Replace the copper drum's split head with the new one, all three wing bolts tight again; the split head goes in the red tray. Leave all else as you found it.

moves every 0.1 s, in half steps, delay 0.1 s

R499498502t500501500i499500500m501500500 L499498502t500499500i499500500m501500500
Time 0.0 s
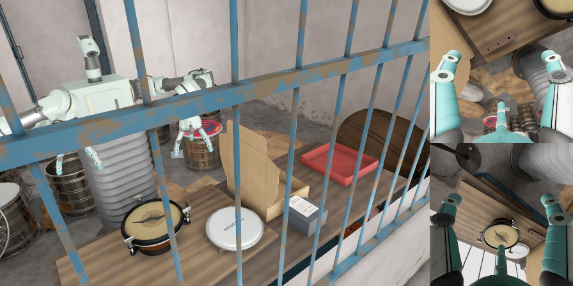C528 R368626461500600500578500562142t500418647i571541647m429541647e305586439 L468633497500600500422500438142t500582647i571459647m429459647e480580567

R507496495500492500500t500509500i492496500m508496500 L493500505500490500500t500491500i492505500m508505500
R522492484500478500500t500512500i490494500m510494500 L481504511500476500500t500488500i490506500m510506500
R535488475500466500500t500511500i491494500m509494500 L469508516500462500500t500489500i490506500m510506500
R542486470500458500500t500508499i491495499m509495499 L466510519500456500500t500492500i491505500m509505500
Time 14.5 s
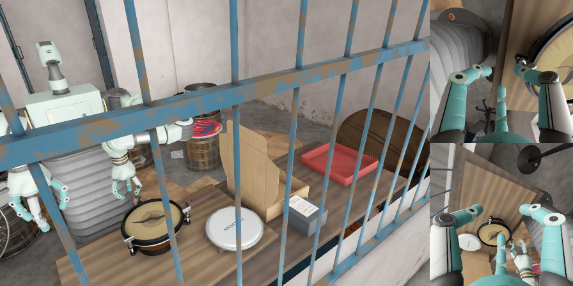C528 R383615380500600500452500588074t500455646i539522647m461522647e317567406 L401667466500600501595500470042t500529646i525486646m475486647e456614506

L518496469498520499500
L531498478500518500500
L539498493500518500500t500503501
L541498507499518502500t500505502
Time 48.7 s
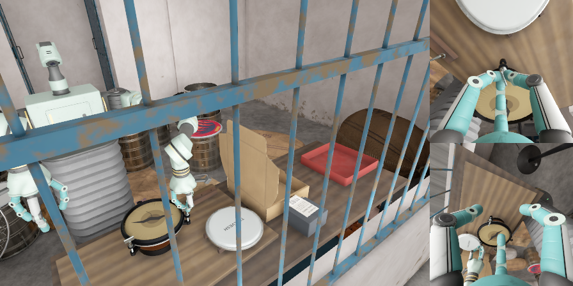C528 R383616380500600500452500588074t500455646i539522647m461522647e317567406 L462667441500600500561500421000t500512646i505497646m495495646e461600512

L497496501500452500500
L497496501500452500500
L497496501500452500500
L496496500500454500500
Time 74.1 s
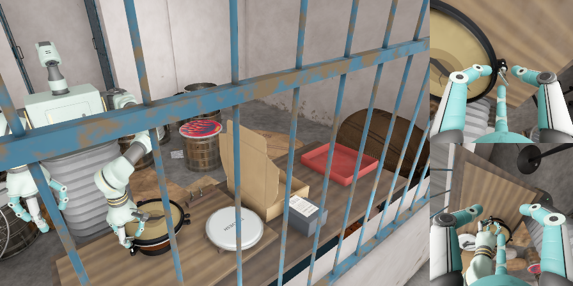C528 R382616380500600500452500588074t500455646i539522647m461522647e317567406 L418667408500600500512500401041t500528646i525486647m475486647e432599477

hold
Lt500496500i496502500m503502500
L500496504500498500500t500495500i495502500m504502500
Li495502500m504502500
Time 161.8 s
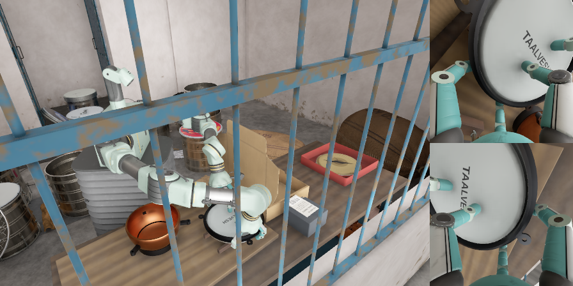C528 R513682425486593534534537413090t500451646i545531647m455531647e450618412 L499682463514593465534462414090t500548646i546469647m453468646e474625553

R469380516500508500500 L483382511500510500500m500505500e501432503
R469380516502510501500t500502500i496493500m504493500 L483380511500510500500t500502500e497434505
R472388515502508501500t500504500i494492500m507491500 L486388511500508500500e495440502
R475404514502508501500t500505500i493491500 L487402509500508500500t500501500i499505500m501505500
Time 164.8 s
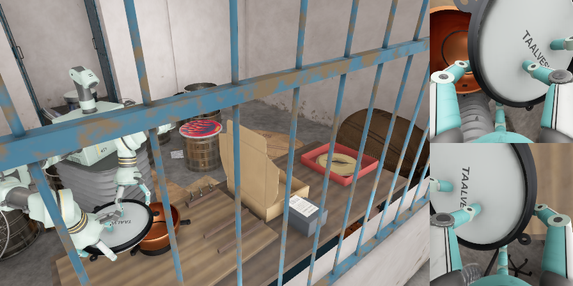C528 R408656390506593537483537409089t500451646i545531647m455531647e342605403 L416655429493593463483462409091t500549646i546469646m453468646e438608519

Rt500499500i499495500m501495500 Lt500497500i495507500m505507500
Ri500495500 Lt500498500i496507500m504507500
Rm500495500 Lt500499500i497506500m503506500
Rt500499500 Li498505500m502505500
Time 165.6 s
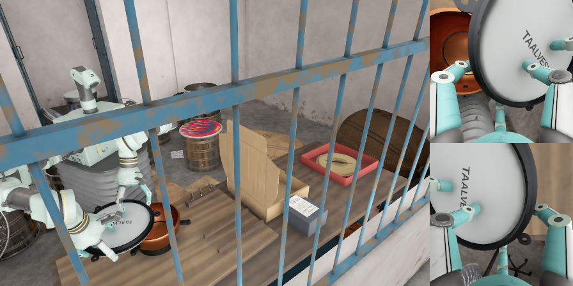C528 R407655390507593537483537409089t500451646i545531647m455531647e341605403 L415655429493593463483462409091t500549646i546469646m453468646e438608519

Ri494492500m506492500 Lt500499500i498506500m502506501
R509494522500502500500t500502500i496493500m504493500 L509496513500502500500t500498500i496507500m504507500
R518496540500506500500t500500501i498494500m502494500 L525498531500506500500t500495500i493509500m508509500
R531500567500512500500t500499500i499495500 L546502555498512499500t500495500i492509500
R542504589500516500500m501495500 L563506575498516499500t500496500i494508500m506508500
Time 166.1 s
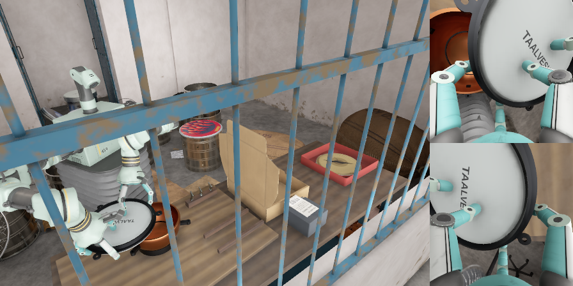C528 R409656394508593537480537409089t500451647i545531647m455531647e341605403 L418656433492593463481462410090t500549646i545470647m454469647e442609523

R550506604500518500500t500499500i500495500 L574508587500520500500t500498500i496507500m504507500
R554508610501520498500m500495500 L578508594501522498500t500499500i498506500m502506500
R550518604501520498500 L576520588501520498500t500501500i499505500
R546536595501518498500 L567538579501518498500m501505500
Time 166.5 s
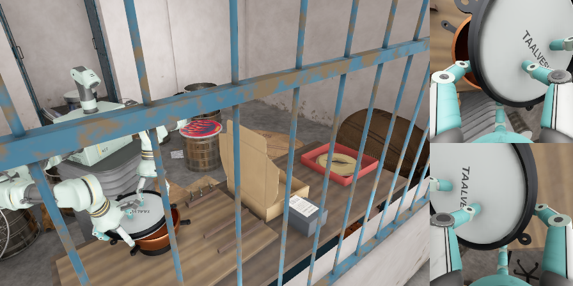C528 R418658410512593535470537412090t500451646i545531647m455531647e342609402 L432658448488592464470462413090t500549646i545469647m454469646e454611538

R533550573501514498500t500501500i497494500m503493500 L547552558500514500500i499505500
R519556546t500502500i495493500m504493500 L526558533
R507544522 L507544513t500499500i497506500m503506500
Ri497494500 L498524504t500498500i496506500m504507500
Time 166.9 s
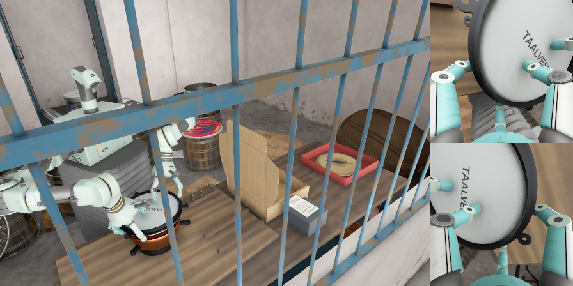C528 R423668418514593535464537414089t500451646i545531647m455531647e343614402 L438668455486592464465462415091t500549646i546470647m454469646e459618546

R501504507t500501500i498494500m502494500 L496504500501500498500
Rt500499500i499495500m501495500 L496496503t500499500i497506500m503506500
Li498505500m502506500
Ri500495500m500495500 Lt500500501i499505500m501505500
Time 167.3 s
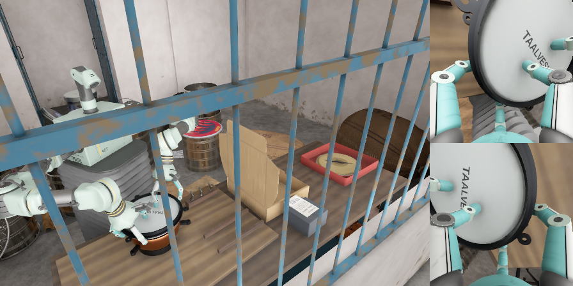C528 R422669418515593535465538414090t500451646i545531647m455531647e343615402 L438669455486592465465462414090t500549646i546470647m454469646e459618546

hold
Ri499495500m501494500
Rt500501500i497494500m503493500 Lt500499499i497505500m502506500
Rt500502500i496493500m504493500 Lt500498499i496506500m504507500
hold
Rt500501500i498494500m502494500 Lt500499500i497506500m503506500
Rt500499500i499495500 Li498505500m502505500
Rm501495500 Lt500500501i499505500m501505500
R501496507i500495500m500495500 L497496501t500501500i499504500m500505500
R503502508500500500500 L500502500500502500500m501505500
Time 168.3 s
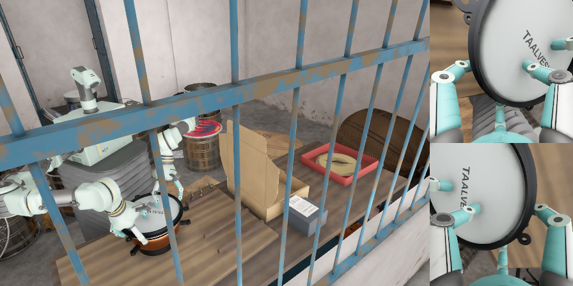C528 R423669418515593535465538414090t500450646i545530647m455531647e343615402 L438669455486592465465462414091t500549647i546470647m454469646e459618546

R503510508500502500500i498495500m502494500 L501510498t500499500i497505500m502506500
R503514508t500502500i497494500m503494500 L501516498t500497500i495507500m505507500
R503518508i496494500 L498518499t500496500i494508500m506508500
R501518507i497494500 L497518501t500497500i495507500m505507500
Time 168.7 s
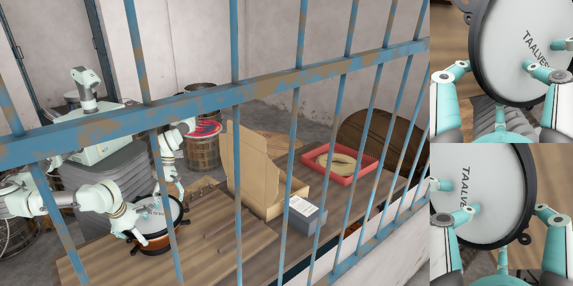C528 R423672418515593535464538415089t500451646i545531647m455531647e343616402 L439672455486592465465462415090t500549646i545470647m454469646e460620546

R501518507t500501500i498494500m502494500 L497518501t500498500i497506500m503506500
R501514507t500499500i499495500 L497516501t500499500i498505500m502506500
R501512507m501495500 L496514500t500500501i499505500m501505500
R501510507i500495500 L496512500i499504500
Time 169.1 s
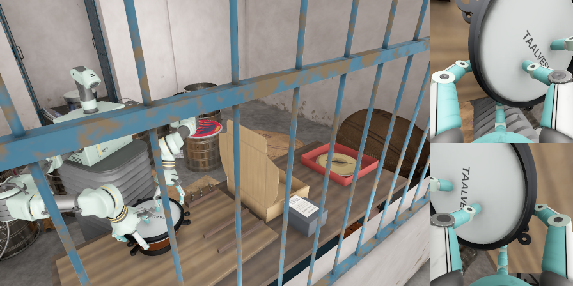C528 R423675418515593535464538415089t500451646i545531647m455531647e343618401 L439675455486592465464462415090t500549646i545470647m454469646e460623546

R501508507 L496508500i499504500m501505500
Ri498495500 Lt500499500i498505500m502506501
Rt500501500i497494500m503494500 L497498501t500498499i496506499m504507500
Rt500502500i496494500m503493500 Lt500497499i495507500m505507500
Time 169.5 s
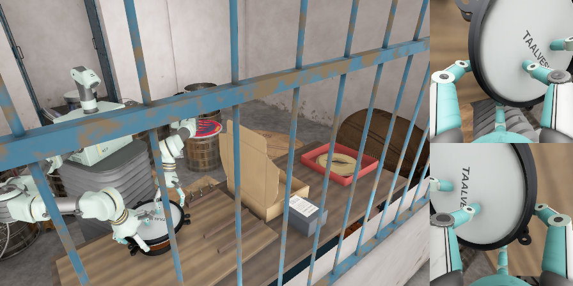C528 R423677418515593535464538415090t500450646i545530647m455531647e343619401 L439677455486592464464462415090t500549647i545470647m454469647e460624546

Ri497494500
Rt500501500i498495500m502494500 Lt500498500i497505500m503506500
Rt500499500i499495500m501495500 Lt500499500i498505500m502505500
Li499504500m501505500
Ri500496500m500495500 Lt500500501
Ri499495500m501495500 Li499504500m500504500
Rt500501500
R500496504t500500501 L498496504t500501500i500504500
R498494499t500498500i500496500m500496500 L498496508500500500500t500502500i500503500
R497494496503498499500t500496500i501497500m499497500 L501496512497500501500t500504500i501503500
R495494493 L502496514
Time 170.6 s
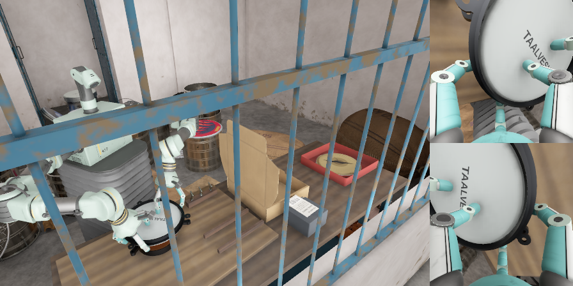C528 R423677418515593535464538415090t500449647i546529647m455529647e343619401 L439677456485592464465461415091t500551647i546471647m453470646e460624547

R494494490504498497500i501498500m499497500 L503496517497500501500t500503500m500503500
R495494488i501498500m499498500 L504494518497500501500m500503500
R493496487503500499500 L504496518497498501500m500501500
R495496488504500500500 L504496518496498500500
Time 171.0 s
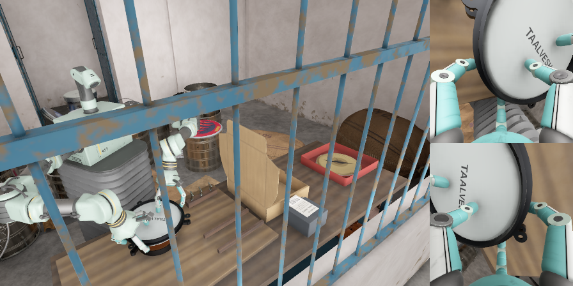C528 R422677415516592537465540415092t500446646i547527647m453527647e342619401 L440677458485591462465459416092t500554647i547473647m453474646e462625550

R494488490 L503490515
R495476493503500499500 L502476514497500501500
R496460495i499500500 L502460510
R498446499 L499446506499500502500
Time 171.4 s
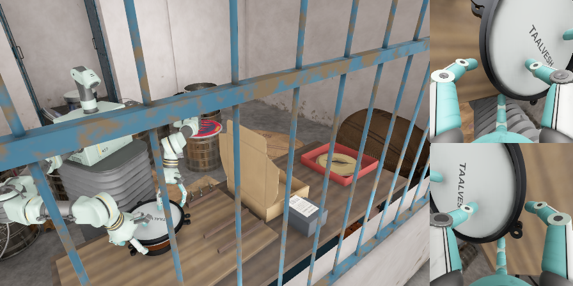C528 R421675414516591539465542416092t500446646i547526647m453526647e341618401 L441675460485591461466458416092t500554647i547473647m453473646e463624553

R499440502 L498440504e498472499
R499440502e509470505 L498440504e498474495
R498454504 L498454504
hold
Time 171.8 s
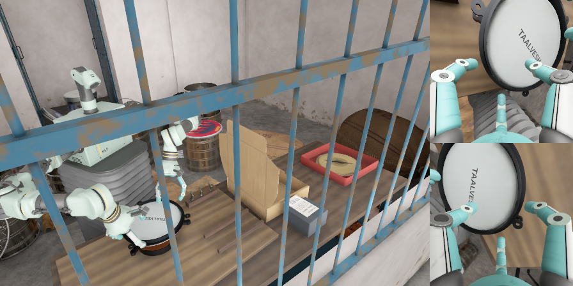C528 R421666413516591539465542416091t500446646i547527647m453526647e342614402 L441666460484591461466458416092t500554647i547473647m453473646e463619552

hold
hold
hold
hold
hold
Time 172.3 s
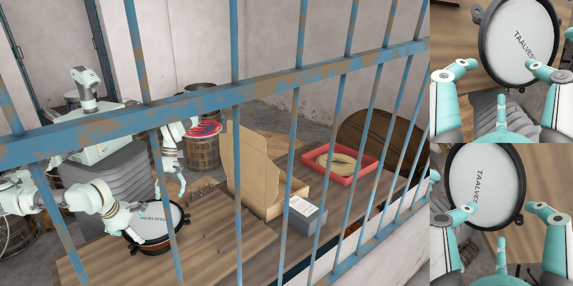C528 R421664413516591539465542416091t500446646i547527647m453526647e342613402 L441664460484591461466458416092t500554647i547473647m453473646e463618552

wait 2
R503478504497510505500 L507492517505480507500t500495500i495503500m505503500
R506460505496522512500 L516488531513458514500t500488500i489506500m511506500
R512438508494534517500 L524484546520436522500
R515430510494540520500 L528484555524424523500t500488500i490506500m511506500
R515424510492542521500 L529482557526418524500t500488500i490506500m510506500
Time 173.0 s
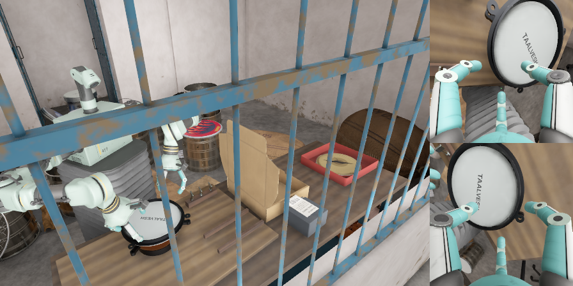C528 R422658414515593535452538421091t500446646i547527647m453526647e344608403 L444663465486592464491463408072t500544647i538478647m462478646e464616556

R516424508492544521500 L531482558524416523500t500488500i490506500m510506500
R516424508490544520500 L532482557525414522500t500487500i490506500m510506500
R516424508491546518500 L531482558524414519500t500488500i489506500m510506500
R515424510491546518500 L529482557525412517500t500496499i495503499m505502499
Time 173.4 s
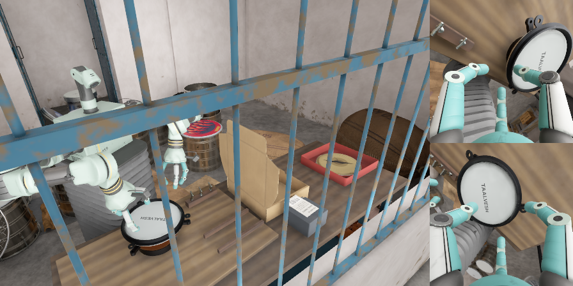C528 R425645414511596527429527435091t500446646i547527647m453526647e350599406 L449660474489595472541479411045t500529647i527484647m473485647e465613561

R513424509489546517500 L529484557523412516500t500487495i483510493m517509493
R515424510489546517500 L529482557522412514500t500498500i498501500m502501500
R515426510488546514500 L531482558520412513500t500488496i487508494m513508494
R515426510489546512500 L531482558520412510500t500504502i504498503m496498503
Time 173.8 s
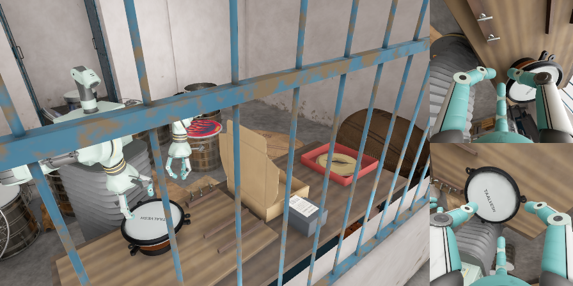C528 R428633415508598519412516456091t500446646i547527647m453526647e355590411 L455658484493598481581495442022t500520645i516491644m484490644e466610566

R513426509489546512500 L531484558521412508500
R513424509489546512500 L530482556520412506500t500506503
R515424510487546512500 L530482556518410505500
R515424510486546511500 L532484557517410502500e503494521
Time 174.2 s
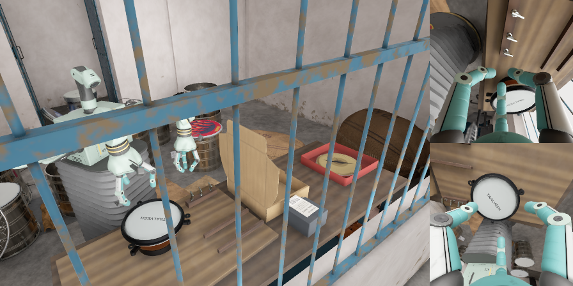C528 R431619416504599510402506484091t500446646i547527647m453526647e361581418 L461655495496599490600503497028t500523647i519489646m481489646e466607570

R515426510487546509500 L531484558515412501500
R513432509487542507500 L526484554514418498500
R510442507488536505500 L522486545513430497500
R505462507492524503500 L514490530510454498500
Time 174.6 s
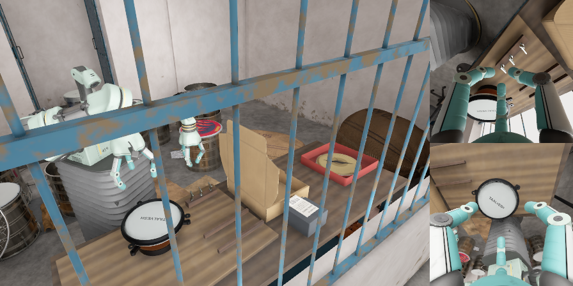C528 R433609417501600503400501506091t500446646i547527647m453526647e367572427 L466653503499600497592502540029t500523647i519489646m481489646e467605574

L506494514504476500500
R499494502
hold
hold
